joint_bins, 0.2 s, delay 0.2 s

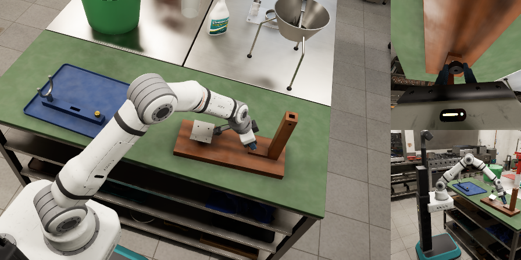R joints 34 39 93 -25 24 -138, 603 -410 84, 27 -38 -88, 82 57 0, 34. Torso joints 495. Base. Camera -197 -409 1124, 58 16 -80, 38 -92 10

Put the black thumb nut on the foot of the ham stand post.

129 130 125 130 129 125 0 128 128 128 128
